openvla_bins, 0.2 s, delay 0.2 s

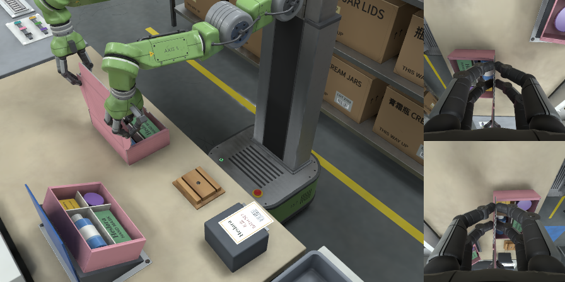R -402 -187 1339, 13 81 57, 79 -43 44, 0, tips 19 -4 145, 18 9 144, -18 5 145, -18 -7 143. L -232 -33 1184, -12 58 81, -78 44 -44, 0, tips 18 6 146, 18 -6 147, -18 -6 146, -18 6 146. Base. Camera 977, 0 -71 -70

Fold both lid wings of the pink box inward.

132 127 129 128 147 147 0 128 128 128 128 128 128 128 128 128 128 128 128 131 126 130 128 109 108 1 128 128 128 128 128 128 128 128 128 128 128 128 128 128 128
